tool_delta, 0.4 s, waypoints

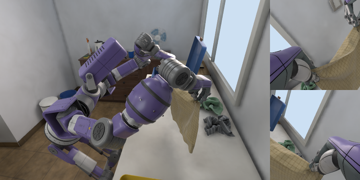R 213 341 516, 15 95 26, 88 -25 40, 0, tips 14 46 124, 22 49 125, 6 55 126, -13 47 122. L 162 344 751, 20 98 -6, -95 21 24, 0, tips 14 -45 125, 22 -53 126, 3 -48 125, -13 -47 121. Base. Camera 690, -4 49 87, 100 7 0

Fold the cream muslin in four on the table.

R501500501500501498500t506535480i497480490m499486493r500500500 L499501498499499500501t506461479i496526488m502510494r500500500 B500500500
